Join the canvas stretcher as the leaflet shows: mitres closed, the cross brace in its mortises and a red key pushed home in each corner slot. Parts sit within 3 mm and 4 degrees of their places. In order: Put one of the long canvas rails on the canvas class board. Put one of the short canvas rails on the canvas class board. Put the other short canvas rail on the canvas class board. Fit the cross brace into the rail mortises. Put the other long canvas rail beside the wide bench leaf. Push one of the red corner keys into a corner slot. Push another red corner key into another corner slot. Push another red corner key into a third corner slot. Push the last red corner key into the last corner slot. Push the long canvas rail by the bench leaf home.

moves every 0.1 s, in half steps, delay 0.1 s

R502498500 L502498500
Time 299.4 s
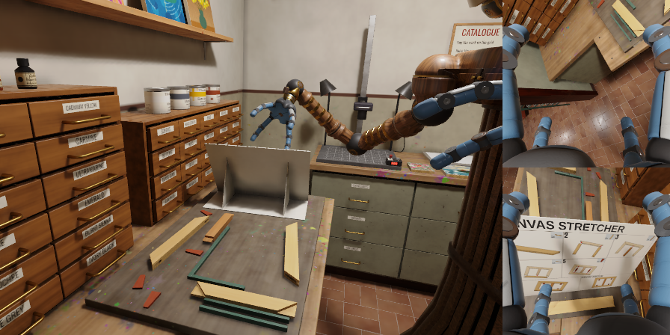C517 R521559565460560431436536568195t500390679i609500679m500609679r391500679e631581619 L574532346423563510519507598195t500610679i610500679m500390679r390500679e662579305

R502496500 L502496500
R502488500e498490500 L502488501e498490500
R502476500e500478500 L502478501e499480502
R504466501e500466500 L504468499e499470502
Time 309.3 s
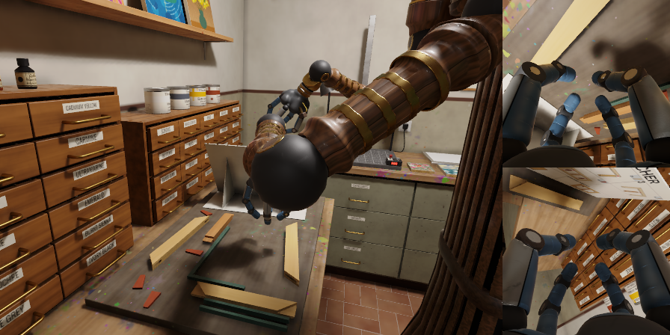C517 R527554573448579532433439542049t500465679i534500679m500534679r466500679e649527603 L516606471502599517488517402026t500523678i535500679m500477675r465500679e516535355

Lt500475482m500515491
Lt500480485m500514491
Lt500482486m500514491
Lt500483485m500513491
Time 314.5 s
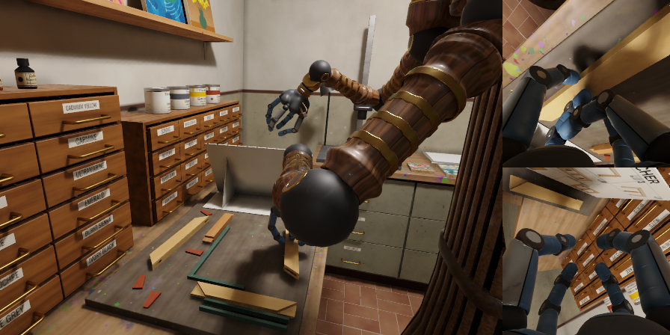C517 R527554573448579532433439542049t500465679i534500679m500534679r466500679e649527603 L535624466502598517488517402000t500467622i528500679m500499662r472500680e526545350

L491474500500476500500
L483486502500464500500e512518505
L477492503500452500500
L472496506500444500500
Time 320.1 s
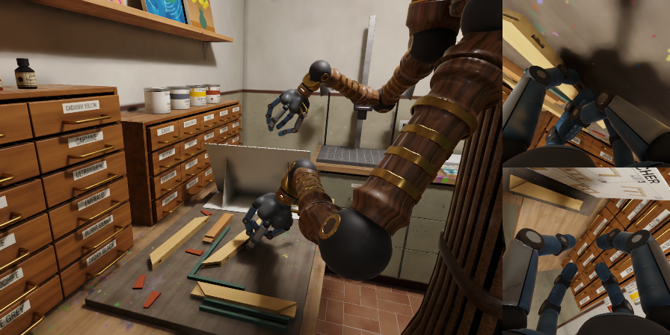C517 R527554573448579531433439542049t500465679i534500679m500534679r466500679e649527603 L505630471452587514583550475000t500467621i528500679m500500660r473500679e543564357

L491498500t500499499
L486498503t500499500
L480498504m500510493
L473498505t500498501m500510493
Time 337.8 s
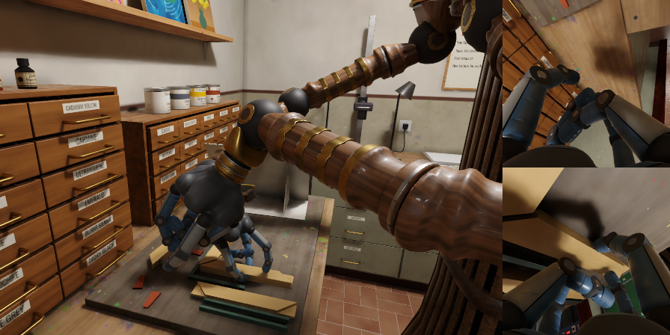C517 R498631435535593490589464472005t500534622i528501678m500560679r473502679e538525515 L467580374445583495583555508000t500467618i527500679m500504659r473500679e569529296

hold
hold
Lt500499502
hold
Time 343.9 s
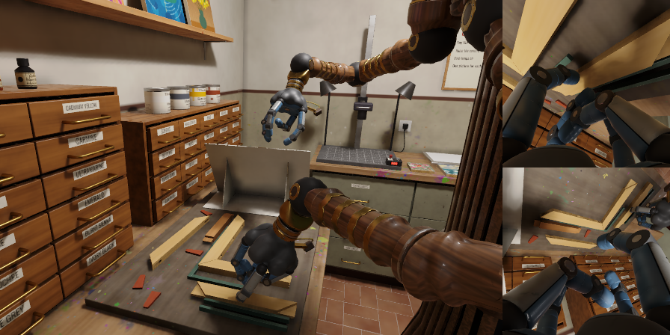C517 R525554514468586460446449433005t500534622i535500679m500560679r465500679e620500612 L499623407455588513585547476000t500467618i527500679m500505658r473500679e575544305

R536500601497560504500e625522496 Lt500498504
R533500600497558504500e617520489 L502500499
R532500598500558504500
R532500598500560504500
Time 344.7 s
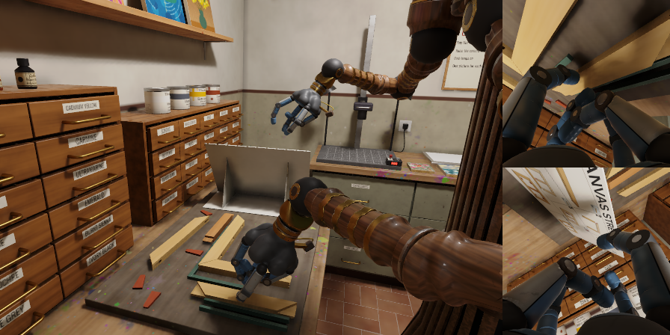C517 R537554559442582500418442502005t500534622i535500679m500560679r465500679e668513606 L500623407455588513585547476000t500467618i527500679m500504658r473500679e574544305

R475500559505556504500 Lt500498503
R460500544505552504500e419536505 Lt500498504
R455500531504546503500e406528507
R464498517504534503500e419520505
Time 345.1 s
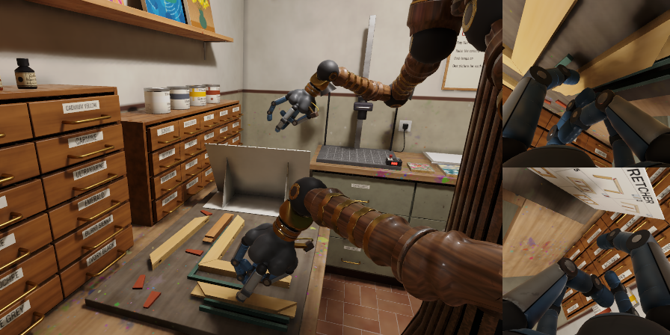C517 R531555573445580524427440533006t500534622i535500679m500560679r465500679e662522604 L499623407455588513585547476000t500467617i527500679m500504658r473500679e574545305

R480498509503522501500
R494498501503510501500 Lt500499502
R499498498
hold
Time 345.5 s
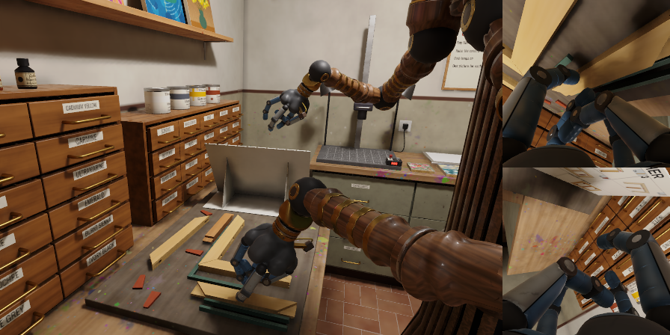C517 R527554575448579533433439543005t500534622i535500679m500560679r465500679e650525604 L499624407455588513585547476000t500467618i527500679m500504658r473500679e574544305

hold
Lt500498503
Lt500498504
R501500497
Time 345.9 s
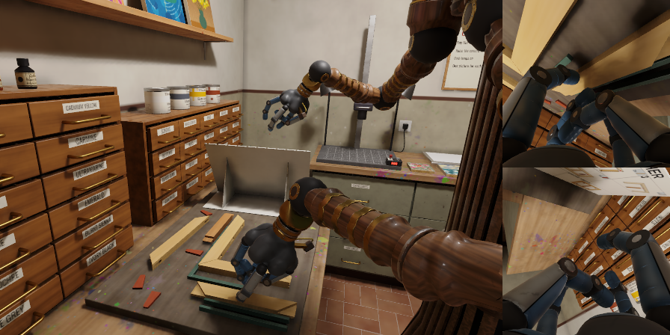C517 R527555575448579533433438542006t500534622i535500679m500560679r465500679e650525604 L499623407455588513585547476000t500467617i527500679m500504658r473500679e574544305

R501500497
hold
Lt500499502
hold
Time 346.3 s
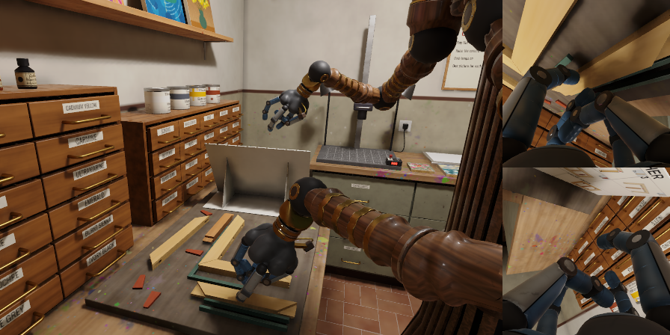C517 R527555575448579533433438542006t500534622i535500679m500560679r465500679e650525604 L499623407455588513585547476000t500467618i527500679m500504658r473500679e574544305

hold
Li502500500m500490509r497500500
Lt500498503m500486511
Lt500499504
Lm500489505
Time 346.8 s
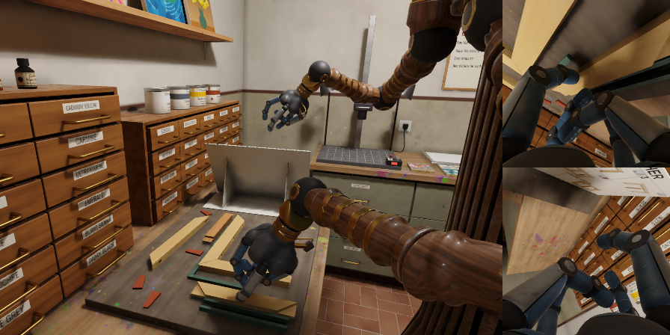C517 R527555575448579533433439542005t500534622i535500679m500560679r465500679e650525604 L499623407455588513585547476000t500466618i528500679m500497665r471500679e574544305

Lt500500502m500489504
Lm500489504
Lm500488504
Lm500488504
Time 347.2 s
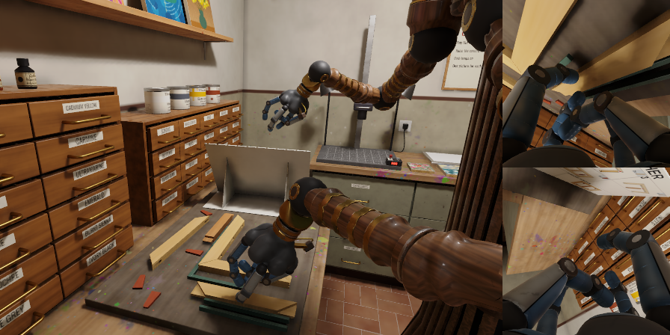C517 R527555575448579533433439542006t500534622i535500679m500560679r465500679e650525604 L499623407455588513585547476000t500466622i529500679m500483672r470500679e574544305

Lm500488503
Lm500488503
Lm500488502
Lm500488502
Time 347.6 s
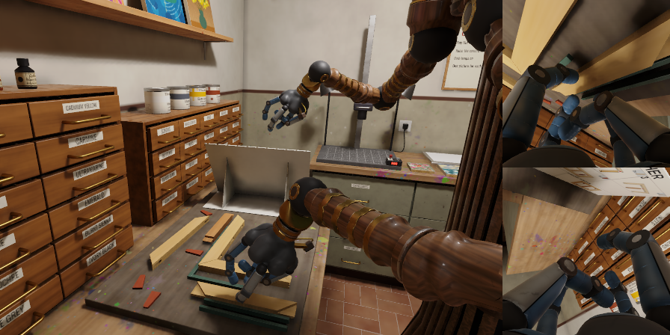C517 R527555575448579533433439542005t500534622i535500679m500560679r465500679e650525604 L499623407455588513585547476000t500465621i529500679m500469676r470500679e574544305

Lm500488502
Lm500487502
Lm500487501
Lm500488501
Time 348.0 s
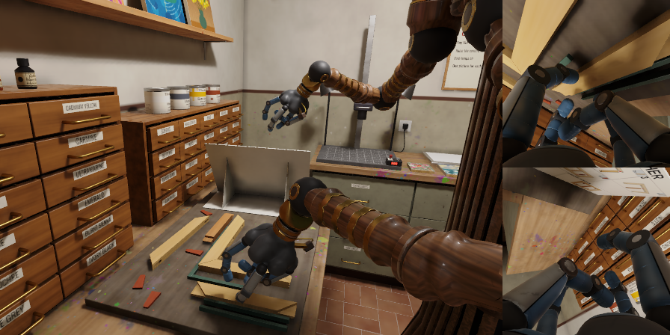C517 R527555575448579533433439542006t500534622i535500679m500560679r465500679e650525604 L499623407455588513585547476000t500465621i529500679m500454678r470500679e574544305

Lm500490500
hold
hold
L502502499
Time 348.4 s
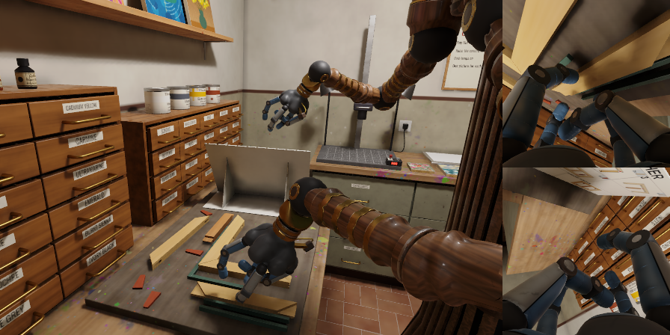C517 R527555575448579533433439542005t500534622i535500679m500560679r465500679e650525604 L499623407455588513585547476005t500466622i529500679m500441679r470500679e574544305

L502508499
L501514497
L501518497
L499516498
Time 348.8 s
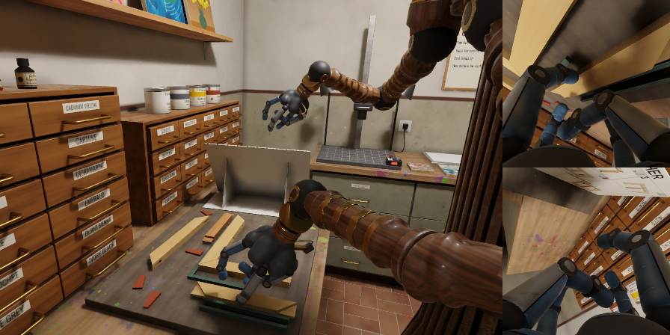C517 R527555575448579533433439542005t500534622i535500679m500560679r465500679e650525604 L499625407455588513585547476006t500465621i529500679m500440679r470500679e575545305

L500508500
L504502503
L504500507
L505500513
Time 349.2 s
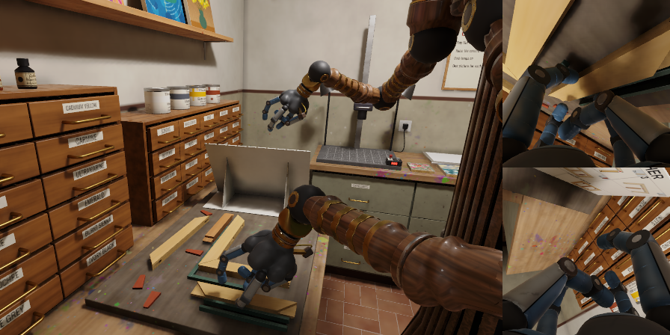C517 R527555575448579533433439542006t500534622i535500679m500560679r465500679e650525604 L499628408455588513585547476006t500466622i529500679m500440679r470500679e575546306

L507498517r500499500
L508498519r501499500
L507500517
L506500511
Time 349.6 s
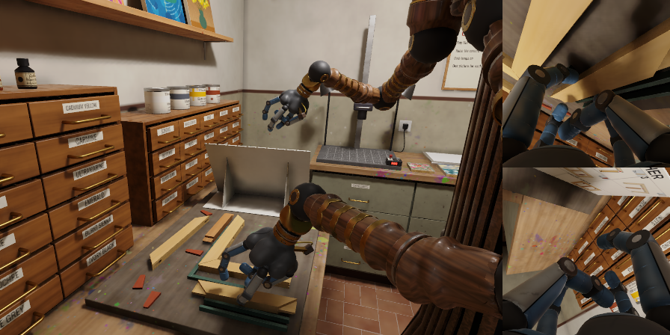C517 R527555575448579533433439542005t500534622i535500679m500560679r465500679e650525604 L500628411455588513585547476006t500465621i529500679m500440679r470500679e574548308

L505498504r501501499
L504498503
L503500501502500499500r501502499
Lr500502500
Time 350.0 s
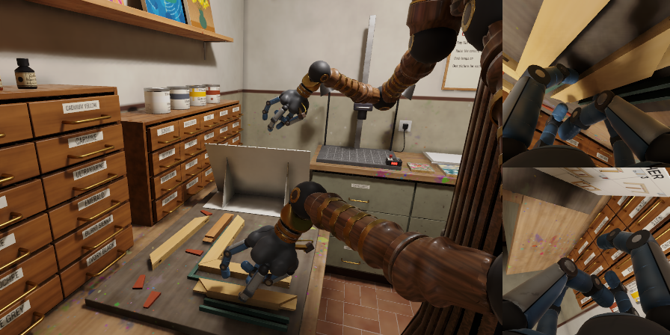C517 R527555575448579533433439542006t500534622i535500679m500560679r465500679e650525604 L501628413455588512585547476006t500465621i529500679m500440679r471500679e574549309

Lr500503500
Lr499503501
L499500498
L499504498500498500500r498501502
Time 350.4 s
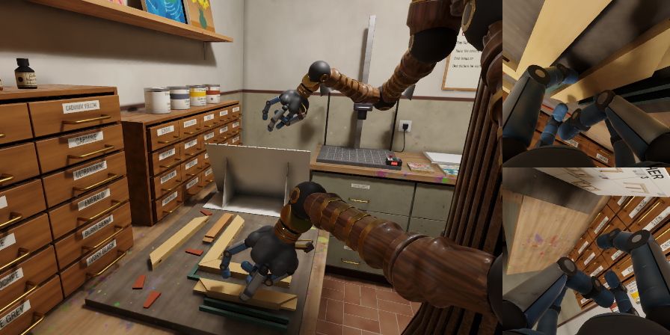C517 R527555575448579533433439542005t500534622i535500679m500560679r465500679e650525604 L501628413455588513585547476006t500465622i529500679m500440679r470501679e574549309

L500508496500496500500r499499502
L500508496500496500500r500497501
L498506496500496500500r501498499
L498504496
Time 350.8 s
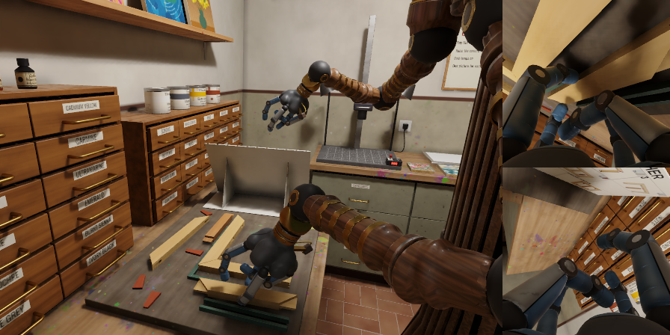C517 R527555575448579533433439542006t500534622i535500679m500560679r465500679e650525604 L500629412455588512586547478006t500465621i529500679m500440679r469500681e574550310

Lr501500499
hold
Li501499500
hold
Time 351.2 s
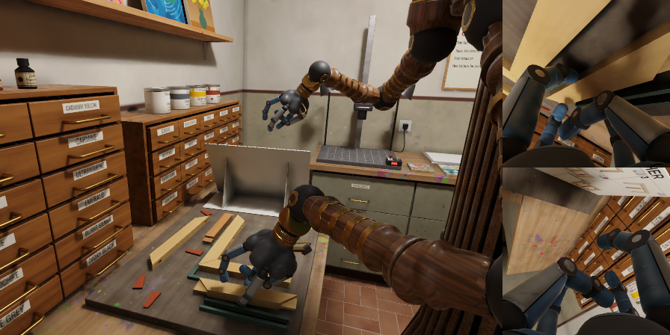C517 R527555575448579533433439542006t500534622i535500679m500560679r465500679e650525604 L500630412455588511586547479006t500466622i530500679m500440679r470500679e574550310

Li498499500r503500500
L502500499i495499499
Li493499499
Li492500499r502501499
Li492500499r504501498
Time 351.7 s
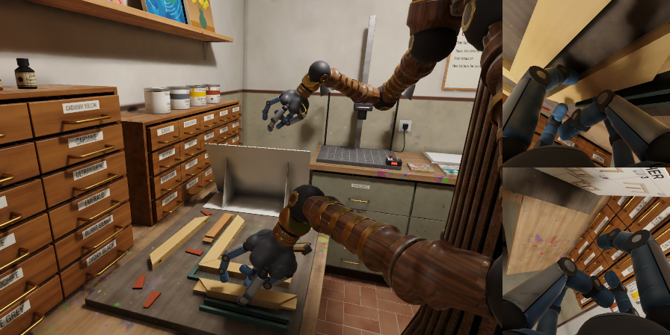C517 R527555575448579533433439542005t500534622i535500679m500560679r465500679e650525604 L500630412455588511586547479006t500465621i528499679m500440679r471500680e574551310

Li492501498r506501497
Li494501497r508501495
Li495502496r510501494
Li499502497r512501494
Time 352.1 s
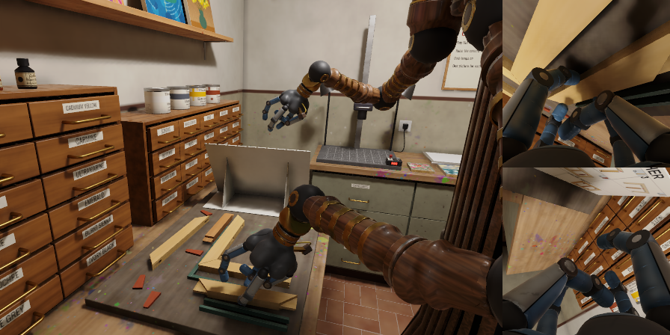C517 R527555575448579533433439542006t500534622i535500679m500560679r465500679e650525604 L500630412455588512586547479006t500465621i526500680m500440679r471500679e574550310

Li500501497r513501495
Lr512500496
Li496500498r510499498
Li492499499r507498500
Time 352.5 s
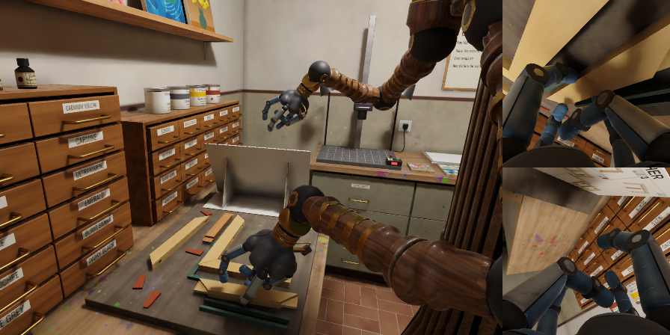C517 R527555575448579533433439542005t500534622i535500679m500560679r465500679e649525604 L500630412455588511586547479006t500465622i531501678m500440679r475501678e574550310

L503498501
L502492499
L500486500
L500472500
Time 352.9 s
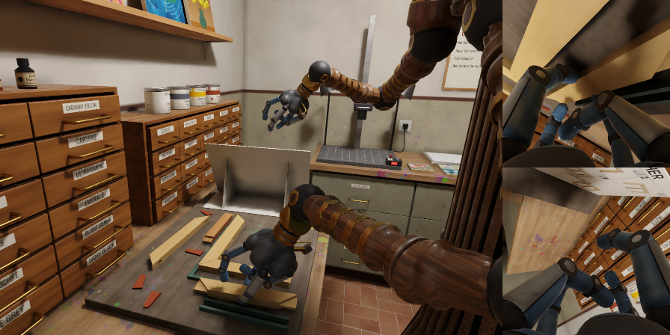C517 R527555575448579533433438542006t500534622i535500679m500560679r465500679e650525604 L500629412455589511586547479006t500465621i530500680m500440679r474500681e574550310

L502460499
L505454504
L508456514
L514466535
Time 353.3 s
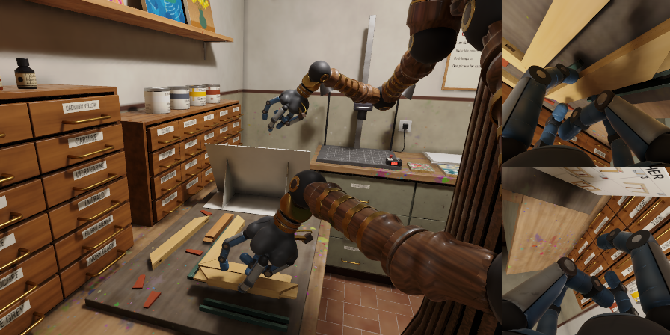C517 R527555575448579533433438542006t500534622i535500679m500560679r465500679e650525604 L500621413455588512586547479006t500466622i530500680m500440679r474499681e573549309

L522480558498502501500
L531492583
L536498601500502500500
L541498610501504502500
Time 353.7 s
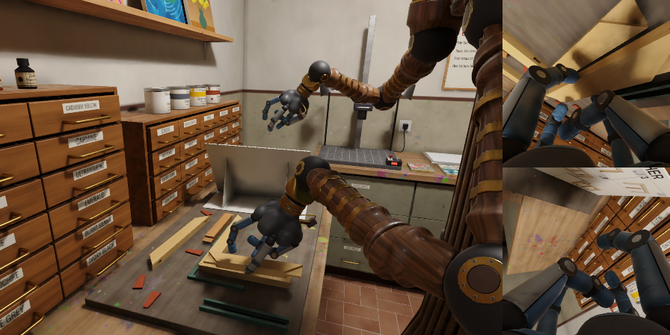C517 R527555575448579533433439542005t500534622i535500679m500560679r465500679e649525604 L505617428455589512586547478006t500465621i530500680m500440679r474499681e569555318

L542498612501504502500
L544498611500504500500
L543498609500504500500
L541500610
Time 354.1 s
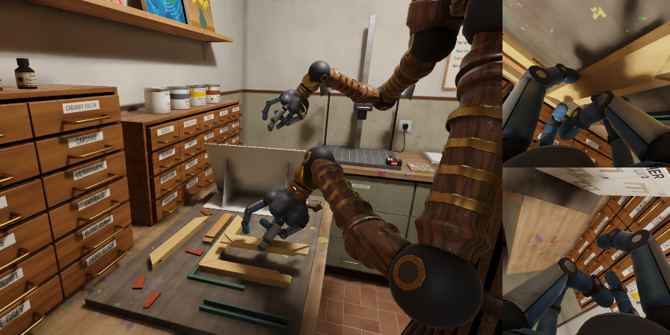C517 R527555575448579533433439542006t500534622i535500679m500560679r465500679e649525604 L514617452455589513585546475006t500465622i530500680m500440679r474499681e564568339

L541498610501504502500
L541498610
L539498606501504502500
L536498592
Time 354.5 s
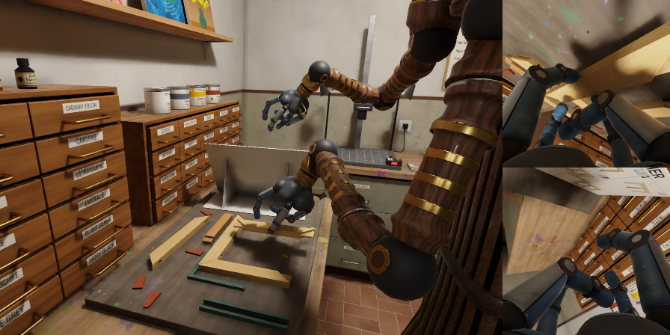C517 R527555575448579533433439542005t500534622i535500679m500560679r465500679e649525604 L522617477456589513585546473006t500465621i530500680m500440679r474499681e567578364

L530498577
L525498568504504503500
L520498555
L513498541e542510548
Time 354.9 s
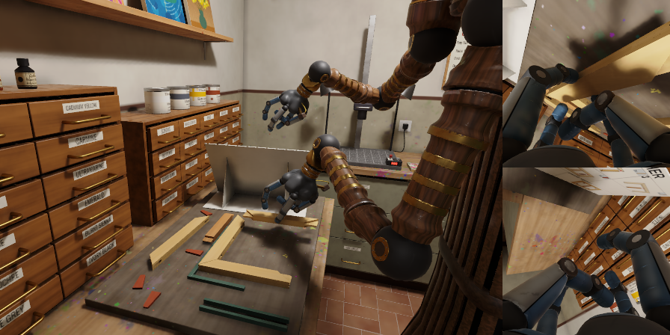C517 R527555575448579533433439542006t500534622i535500679m500560679r465500679e649525604 L529617495456589514584546471006t500465621i530500680m500440679r474499681e577584384

L512500535e535508540
L511508528501502502500e515502528
L506516520
L503526510
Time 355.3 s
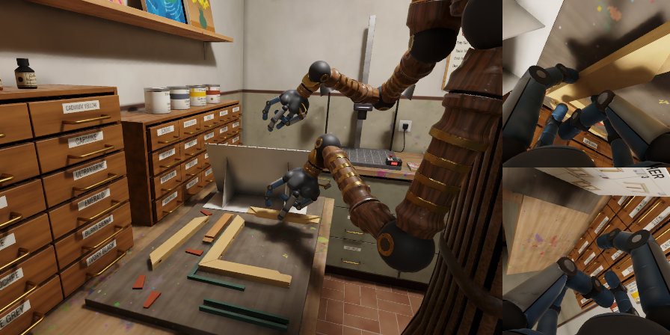C517 R527555575448579533433438542005t500534622i535500679m500560679r465500679e649525604 L531619502456589514584546470006t500465622i530500680m500440679r474499681e583586393

L501534502
L501536497
L503532496
L503526496
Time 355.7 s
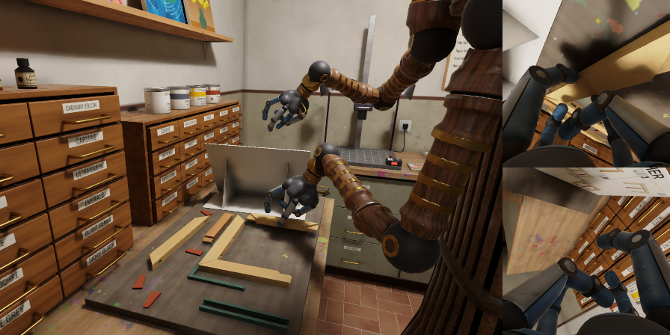C517 R527555575448579533433439542006t500534622i535500679m500560679r465500679e649525604 L531627503456588515583547470006t500465621i530500680m500440679r474499681e586586393

L501516497
L500508496
hold
hold
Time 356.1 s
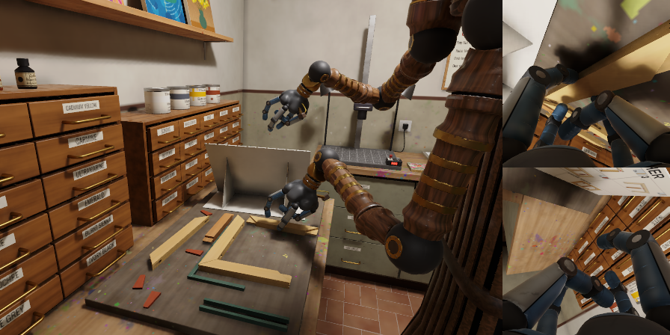C517 R527555575448579533433439542006t500534622i535500679m500560679r465500679e649525604 L531630503456588515583547470006t500466622i530499680m500440679r474499681e587586393

Li497501499r496502499
Li495501497r492503499
Li493502496r492504499
Li493501496r495503499
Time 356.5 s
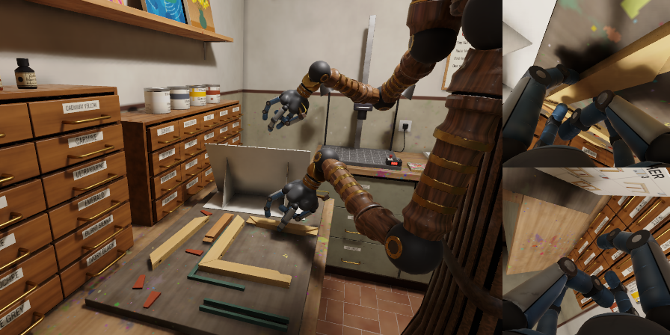C517 R527555575448579533433439542005t500534622i535500679m500560679r465500679e649525604 L531630503456588515583547470006t500465621i527500679m500440679r469501680e587586393

L503498496500498500500r501500499
L503498496500494500500i498499500r507497499
L503498496500494500500i502498503r509495500
L504498495501494502500i503497503r508494500
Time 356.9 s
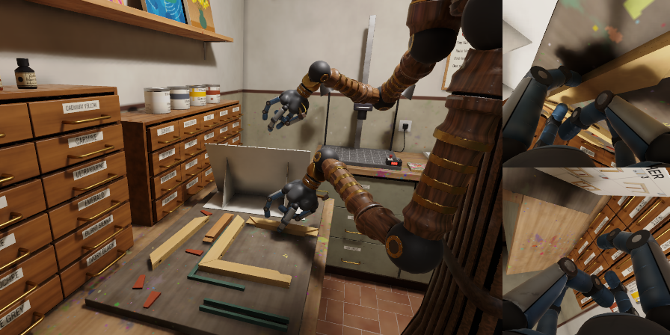C517 R527555575448579533433439542006t500534622i535500679m500560679r465500679e649525604 L531630503456589514584547473006t500465622i524501677m500440679r468501680e588586394

L502498495501494502500i505498503r509495499
L502498495i504499502r511498497
L503498496500498500500i502501500r511502495
Li497503497r507507495
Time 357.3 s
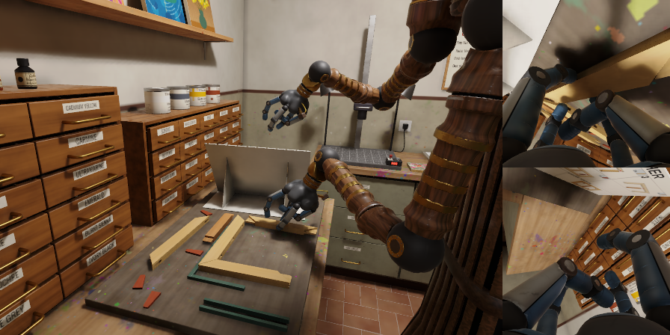C517 R527555575448579533433439542005t500534622i535500679m500560679r465500679e649525604 L531630503455588513585547475006t500465621i532498682m500440679r475496680e589587394

hold
hold
hold
hold
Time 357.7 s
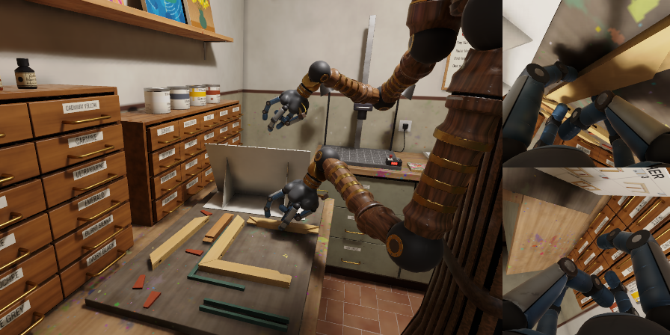C517 R527555575448579533433439542006t500534622i535500679m500560679r465500679e649525604 L531630503455588512585547476006t500465621i532502680m500440679r477502678e589587395

hold
L501498493
hold
hold
hold
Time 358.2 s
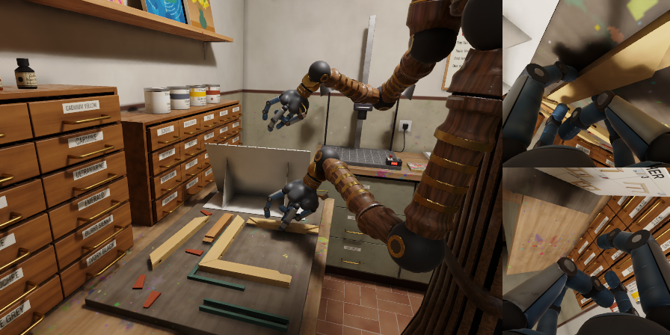C517 R527555575448579533433439542006t500534622i535500679m500560679r465500679e649525604 L531630503455588512585547476006t500466622i533502680m500440679r477503677e590587395

hold
hold
L502498495500502500500e491500496
L500498496500504500500
L499498494502506499500
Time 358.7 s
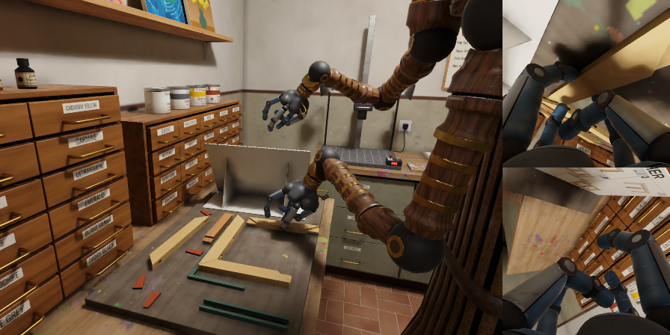C517 R527555575448579533433439542005t500534622i535500679m500560679r465500679e649525604 L531630503455588513585547475006t500465621i533501680m500440679r477503677e589587394

L502498495502506499500
L499498494500504500500
L500500496500504500500
hold
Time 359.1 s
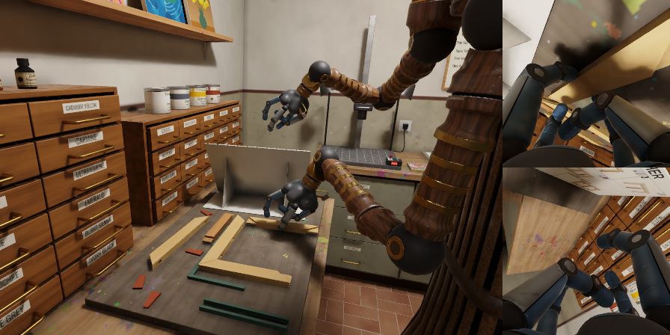C517 R527555575448579533433439542006t500534622i535500679m500560679r465500679e649525604 L531630502456588515584547472006t500465621i533501680m500440679r477503677e588587393

L502498495
hold
hold
hold
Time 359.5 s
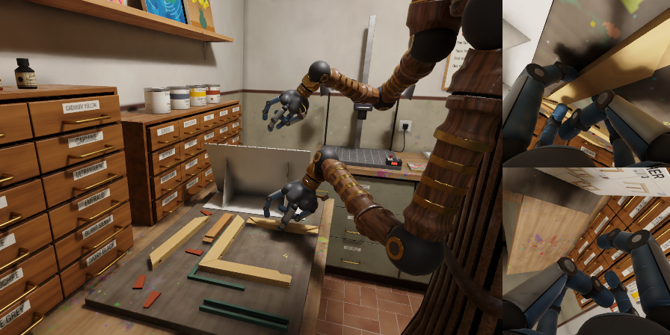C517 R527555575448579533433439542005t500534622i535500679m500560679r465500679e649525604 L531630502456588515584547471006t500465622i533501680m500440679r477503677e588587392

L499500498500502500500
L497502499
L495502498
L491502500
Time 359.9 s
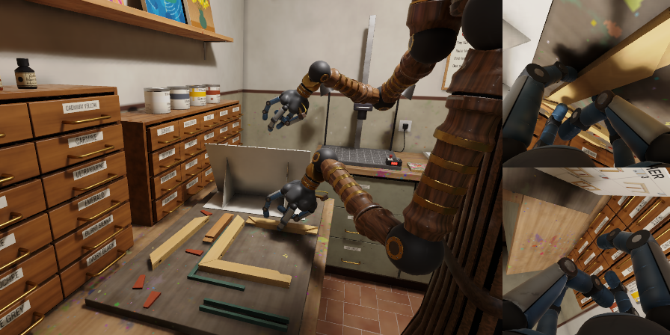C517 R527555575448579533433439542006t500534622i535500679m500560679r465500679e649525604 L530630503456588515583547470006t500465621i532501680m500440679r477503677e588587392

L483500502
L479500502i491498498r493495502
L474498503i489497498r490492504
L473498505i489497498r488490504
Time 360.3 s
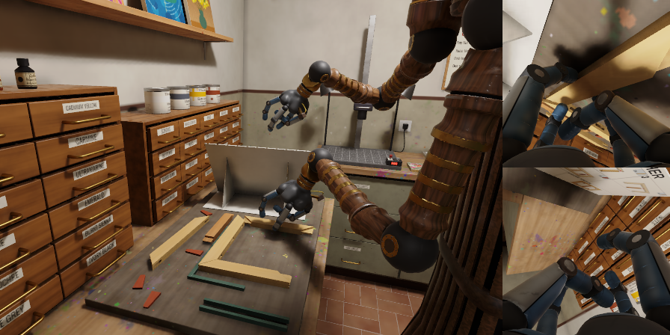C517 R527555575448579533433439542006t500534622i535500679m500560679r465500679e649525604 L526630504456588515583547471006t500466622i530500680m500440679r473501679e585586394

L476498506i490498497r493493502
L481498503i494500497r501499499
L488498499i500502498r510507496
L493498499i508504500r517512493
